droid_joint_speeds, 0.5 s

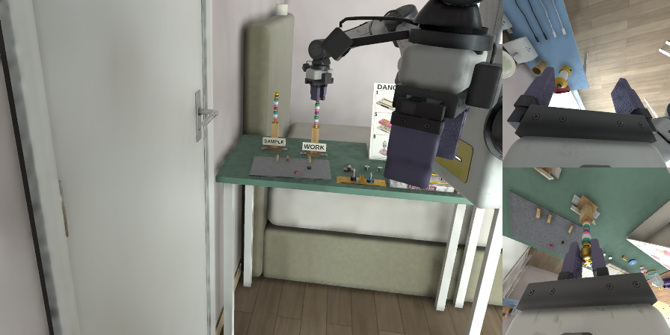R joints 43 115 -75 71 118 -70 -166, 156 -828 228, 0 0 -100, -87 -50 0, 18. L joints 10 116 11 118 -59 93 -10, 342 432 451, 6 0 -100, -63 -77 -4, 94. Torso joints 542. Camera 544 833 598, -8 -93 -36, -100 8 2

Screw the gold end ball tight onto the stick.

[-0.11, 0.02, 0.03, 0.00, 0.09, 0.05, 0.40, 0.99, 0.00, 0.00, 0.00, -0.01, 0.00, 0.00, 0.00, 0.00, -0.002]
